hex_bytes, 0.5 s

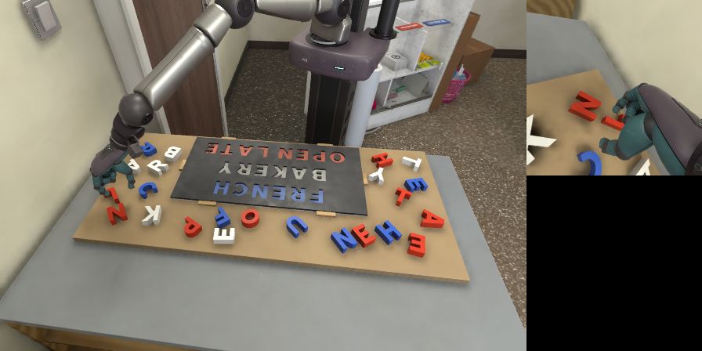R -402 611 559, 1 100 0, -92 0 -40, 30, tips 15 16 124, 15 78 125, 6 44 74, -10 40 66, -21 39 60. Base. Camera 682, -1 71 70, 100 2 0

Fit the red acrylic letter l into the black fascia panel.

6B48F387C7FD80A77EAEC800800800800800800800800800800800800800800800800800800
